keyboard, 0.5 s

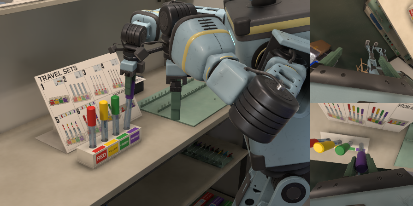R -87 587 1474, -9 99 4, 29 -2 96, 29. L 54 426 973, 0 100 0, 5 0 100, 110. Base. Camera 807, 0 40 92, 100 -1 0

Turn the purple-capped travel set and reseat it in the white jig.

R> a10 s9 i3 l3 x29
